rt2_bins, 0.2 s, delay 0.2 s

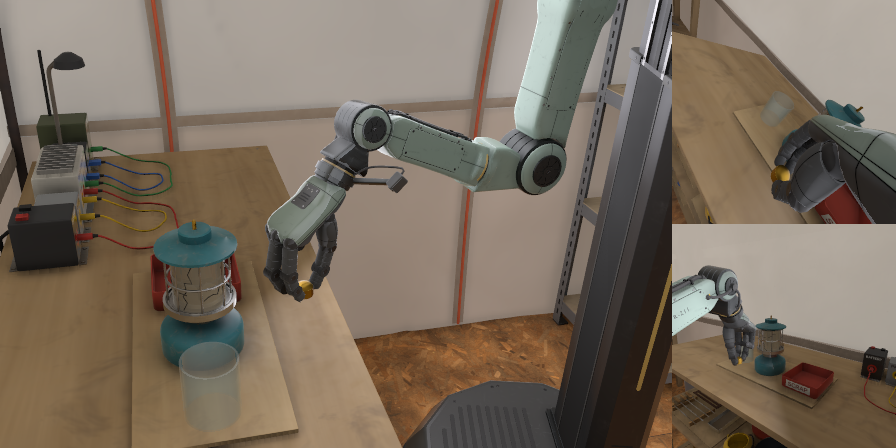R 494 257 107, -1 0 -100, 76 65 -1, 19, tips 18 37 148, 30 75 150, 8 75 149, -14 51 67. Base. Camera 406 1183 698, 4 -89 -46, -100 -6 2

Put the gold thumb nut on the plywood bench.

0 128 128 111 128 129 114 246 128 128 128 129 127 127 128 128 128 128 128 128 128 128 128
